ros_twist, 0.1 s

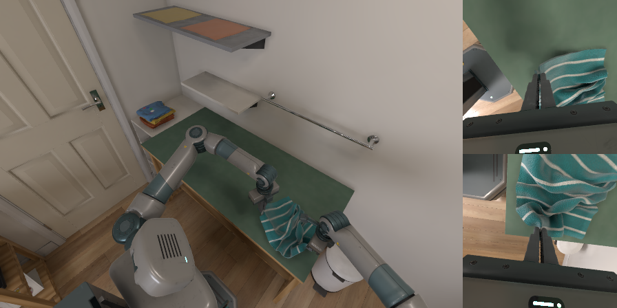R 529 -270 103, 6 3 -100, 100 1 6, 4. L 535 -13 102, 4 -4 -100, 94 -33 5, 5. Base. Camera 68 -214 995, 52 44 -73, 66 -75 2

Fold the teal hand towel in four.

right_twist: {linear: {x: 0.034, y: 0.025, z: 0.086}, angular: {x: -0.05, y: -0.14, z: -0.02}}
right_gripper: {position: 0.000}
left_twist: {linear: {x: 0.027, y: 0.089, z: 0.089}, angular: {x: 0.01, y: -0.11, z: 0.27}}
left_gripper: {position: 0.000}
cmd_vel: {linear: {x: 0.000, y: 0.000}, angular: {z: 0.00}}
